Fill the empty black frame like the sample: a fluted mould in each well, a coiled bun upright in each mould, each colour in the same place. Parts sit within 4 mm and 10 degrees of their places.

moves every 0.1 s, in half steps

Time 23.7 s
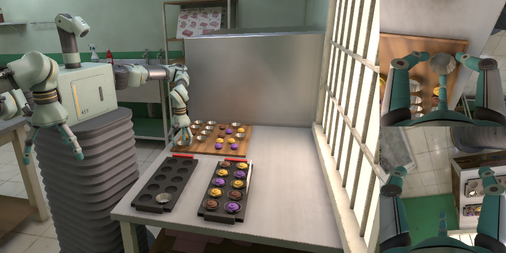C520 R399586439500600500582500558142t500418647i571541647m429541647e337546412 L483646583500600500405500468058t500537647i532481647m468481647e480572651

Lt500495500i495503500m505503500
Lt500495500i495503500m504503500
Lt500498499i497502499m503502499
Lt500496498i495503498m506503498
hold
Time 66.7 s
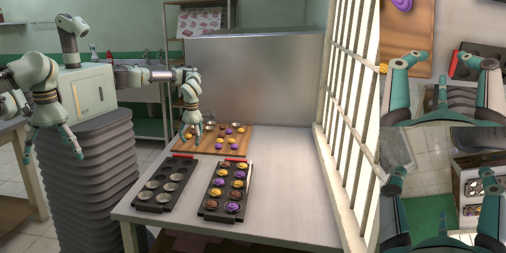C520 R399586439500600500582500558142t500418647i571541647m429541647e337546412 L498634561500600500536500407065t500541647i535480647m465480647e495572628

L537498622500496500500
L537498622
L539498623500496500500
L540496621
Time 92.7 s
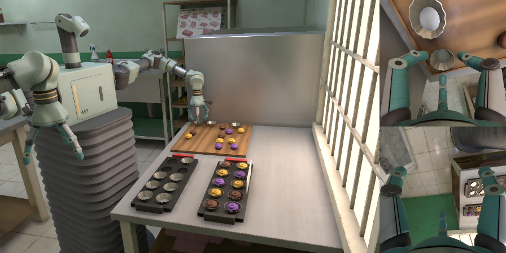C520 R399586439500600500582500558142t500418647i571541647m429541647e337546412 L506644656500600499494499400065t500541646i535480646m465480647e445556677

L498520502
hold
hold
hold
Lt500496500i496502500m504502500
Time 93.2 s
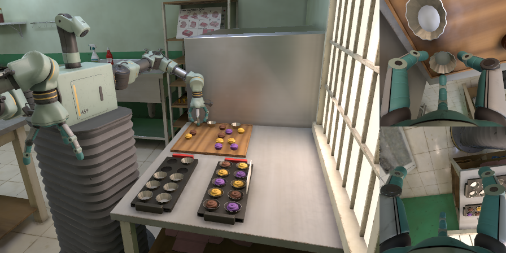C520 R399586439500600500582500558142t500418647i571541647m429541647e337546412 L506646657500600499494499400065t500541646i535480646m465480647e446556676

L498498500t500490500m505502500
Lt500495500i496502500m505502500
Lt500495500i496502500m505503500
Lt500497500i496502500m504503500
Lt500499500i499501500m502501500
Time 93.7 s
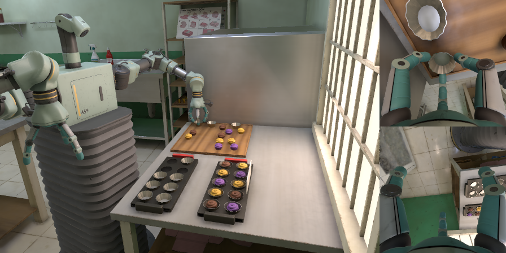C520 R399586439500600500582500558142t500418647i571541647m429541647e337546412 L506646657500600500494500400053t500533647i531482647m470483647e446556676

Lt500496499i494503499m506503498
hold
Lt500495499i493504498m507504498
hold
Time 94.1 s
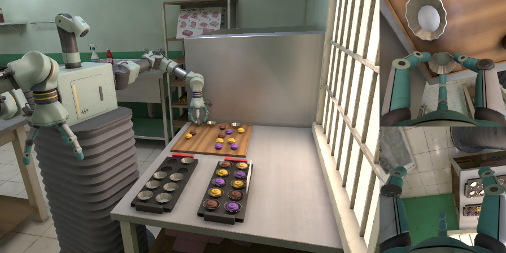C520 R399586439500600500582500558142t500418647i571541647m429541647e337546412 L506646657500600500494500400052t500533647i531482647m471483647e446556676

hold
L498484500
L497468497
L494446489
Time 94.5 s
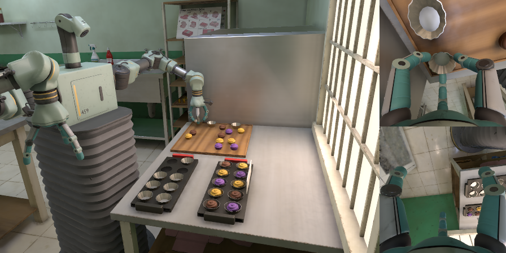C520 R399586439500600500582500558142t500418647i571541647m429541647e337546412 L506643656500600499494499400052t500533647i531483647m471483647e445556676

L490434471
L483440437500502500500
L476458403500504500500
L469478379502506500500e526514491
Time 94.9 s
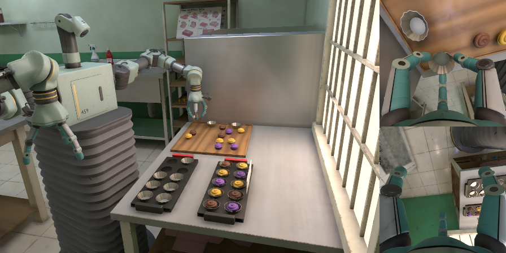C520 R399586439500600500582500558142t500418647i571541647m429541647e337546412 L503634645500600500492500400052t500533647i531483647m471483647e444553677

L466490370
L467496368500504500500
L464498370498504500500
L464498370498504500500
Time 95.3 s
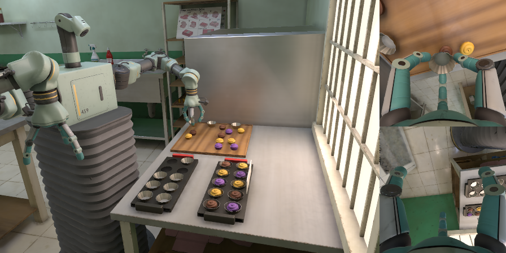C520 R399586439500600500582500558142t500418647i571541647m429541647e337546412 L497634621500600500490500401052t500533647i531483647m471483647e452557674

L462496371500504500500
L462498371500504500500
L460498373500506500500
L458498372
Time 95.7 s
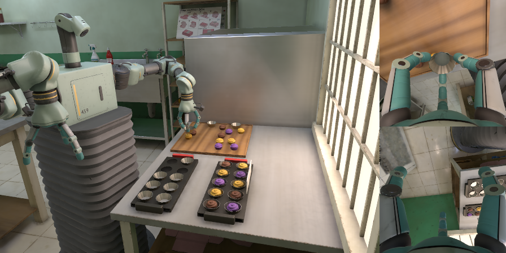C520 R399586439500600500582500558142t500418647i571541647m429541647e337546412 L491634598500600501487501401052t500533647i531483647m471483647e466563665

L458496372498504502500
L458498372498504502500
L455498374498506500500
L453498373
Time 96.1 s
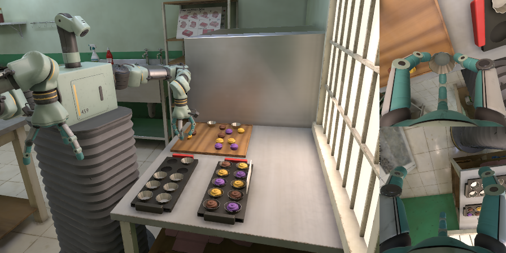C520 R399586439500600500582500558142t500418647i571541647m429541647e337546412 L484634575500600500484500401052t500533647i531483647m471483647e483571648

L453498375500504500500
L453498375500504500500e573532350
L452500379500504500500
L458506391500504500500
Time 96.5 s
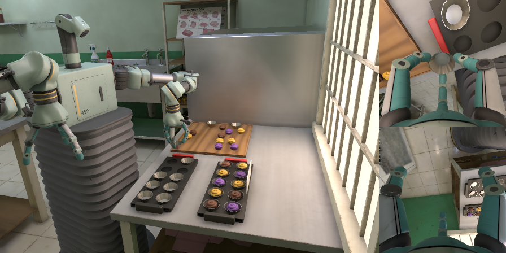C520 R399586439500600500582500558142t500418647i571541647m429541647e337546412 L475634553500600500482500402052t500533647i531483647m471483647e496578622

L464510410
L476516440498504500500
L485516466498502500500
L493512486
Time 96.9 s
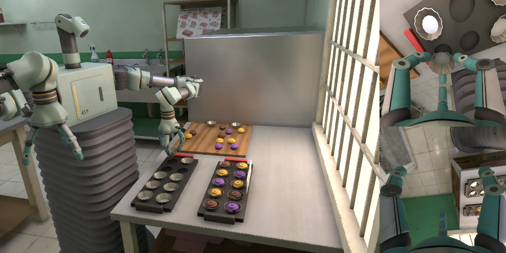C520 R399586439500600500582500558142t500418647i571541647m429541647e337546412 L471637542500600500480500402052t500533647i531483647m471483647e500582606

hold
hold
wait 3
L499498504
hold
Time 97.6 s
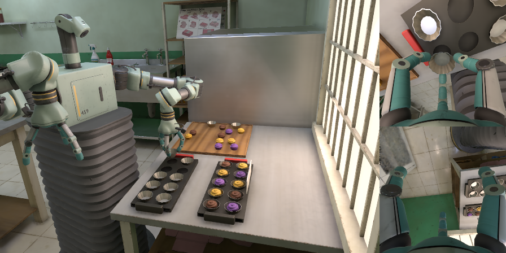C520 R399586439500600500582500558142t500418647i571541647m429541647e337546412 L471638542500600500480500402052t500533647i531483647m471483647e500582606

hold
L499498504
hold
hold
hold
